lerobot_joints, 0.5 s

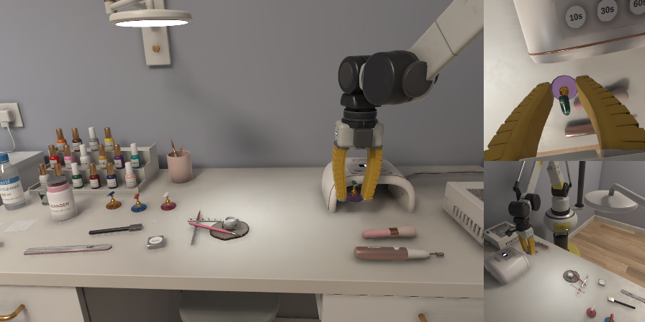R joints 26 38 131 1 90 20, 564 -252 63, 0 1 -100, -71 -70 -1, 33. Torso joints 6. Camera 210 339 379, 74 -59 -32, -64 -77 -5
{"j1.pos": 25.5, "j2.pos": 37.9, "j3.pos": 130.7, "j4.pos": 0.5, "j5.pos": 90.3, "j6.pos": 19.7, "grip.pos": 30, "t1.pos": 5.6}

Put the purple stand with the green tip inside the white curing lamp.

{"j1.pos": 29.8, "j2.pos": 39.2, "j3.pos": 132.0, "j4.pos": 0.1, "j5.pos": 90.3, "j6.pos": 15.4, "grip.pos": 25, "t1.pos": 5.6}
